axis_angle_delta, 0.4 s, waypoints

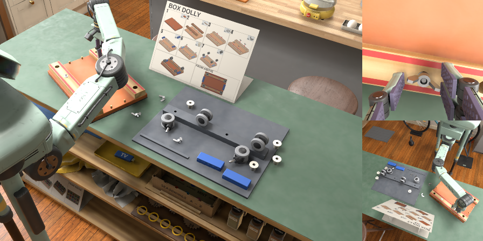R 780 331 953, 0 0 -100, 3 100 0, 45. Base. Camera -69 -778 1894, 56 45 -69, 65 -76 2

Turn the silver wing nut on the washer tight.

position: 0.0 0.1 0.0; rotation: 0.00 0.00 1.00 34.3; gripper: 0.1
base: 0.0 0.0 0.0
